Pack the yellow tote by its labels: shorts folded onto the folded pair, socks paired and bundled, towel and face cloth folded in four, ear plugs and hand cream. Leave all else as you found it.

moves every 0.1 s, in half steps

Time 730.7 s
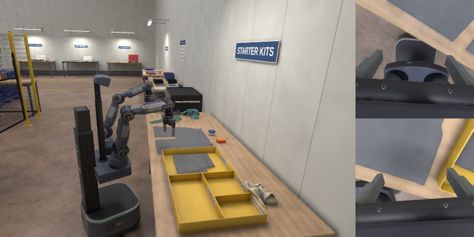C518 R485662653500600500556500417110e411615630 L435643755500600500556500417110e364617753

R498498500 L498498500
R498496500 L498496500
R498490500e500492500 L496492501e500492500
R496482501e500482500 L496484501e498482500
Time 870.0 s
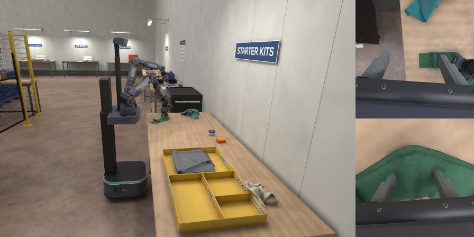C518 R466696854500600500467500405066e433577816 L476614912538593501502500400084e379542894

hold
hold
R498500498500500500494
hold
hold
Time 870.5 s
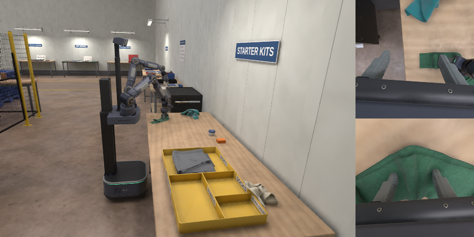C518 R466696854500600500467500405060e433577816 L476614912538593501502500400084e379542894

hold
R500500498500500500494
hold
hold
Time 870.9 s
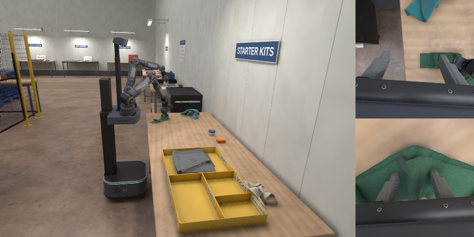C518 R466696855500600500467500405055e433578816 L476614912538593501502500400084e379542894

hold
R497500496500500498494
hold
hold
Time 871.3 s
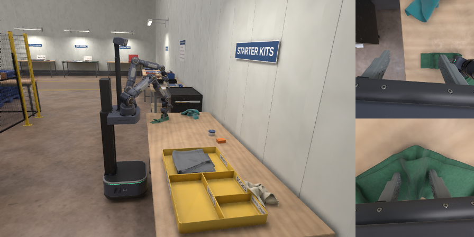C518 R466696854500600500467500405049e433577816 L476614912538593501502500400084e379542894

hold
R500500498500500500493
hold
hold
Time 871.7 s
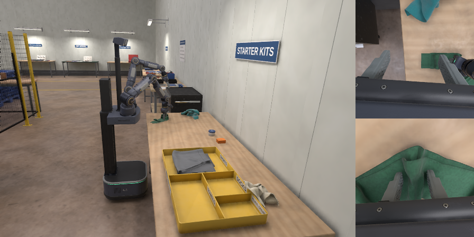C518 R466696854500600499467500405042e433577816 L476614912538593501502500400084e379542894

hold
R498500498502500500494
hold
hold
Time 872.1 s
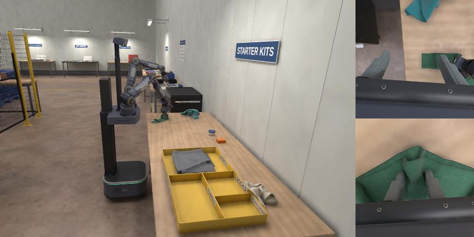C518 R466696854500600500467500405036e433577816 L476614912538593501502500400084e379542894

hold
R498500498500500500494
hold
R500500498500500500493
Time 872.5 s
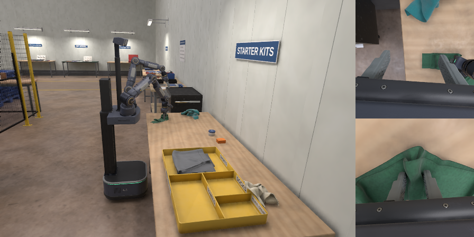C518 R466696854500600500467500405025e433577816 L476614912538593501502500400084e379542894

hold
hold
hold
R498500498500500500495
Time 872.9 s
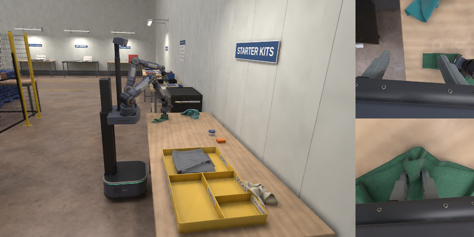C518 R466696854500600500467500405020e433577816 L476614912538593501502500400084e379542894

hold
R498500498500500500492
hold
R500502498500500500494
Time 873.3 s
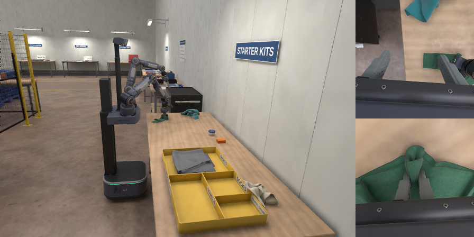C518 R466696855500600500467500405009e433577816 L476614912538593501502500400084e379542894

R500502498500500500494
hold
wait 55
R497494496
R497486496
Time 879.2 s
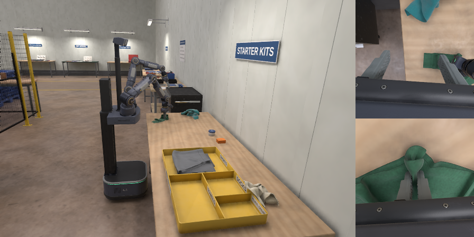C518 R466696854500600500467500405009e433577816 L476614912538593501502500400084e379542894

R500472498
R500458498
R500448498
R500442498
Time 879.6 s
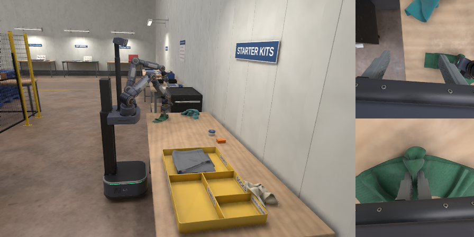C518 R466688854500600500467500405009e431572813 L476614912538593501502500400084e379542894

R501440496
R501444496
R501446496
R503446495
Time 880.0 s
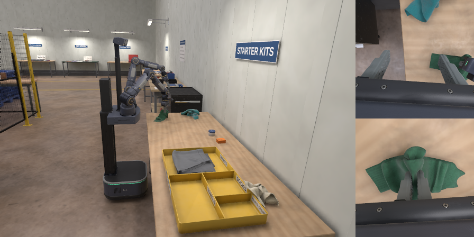C518 R467675854500600500467500405009e428565809 L476614912538593501502500400084e379542894

R503446495
R503450495
R507450493
R510452488
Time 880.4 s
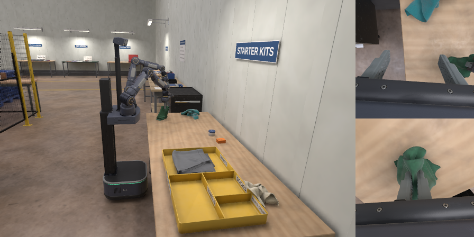C518 R468664853500600500467500405009e425560805 L476614912538593501502500400084e379542894

R516452483
R519452477
R522456474
R526456472
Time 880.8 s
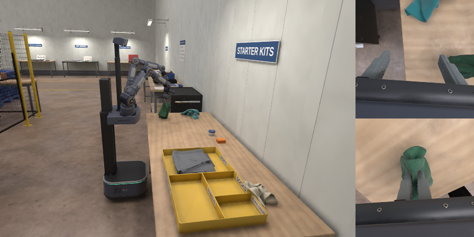C518 R472654849500600500467500405009e425556800 L476614912538593501502500400084e379542894

R527456469
R527458467
R527464469
R524470472
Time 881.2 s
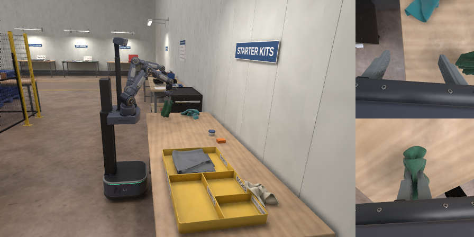C518 R479645843500600500467500405009e426554794 L476614912538593501502500400084e379542894

R517480479
R510486486
hold
hold
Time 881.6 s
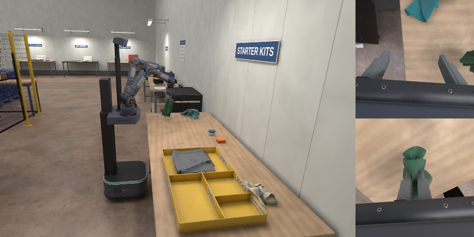C518 R482642840500600500467500405009e426554792 L476614912538593501502500400084e379542894

hold
hold
hold
hold
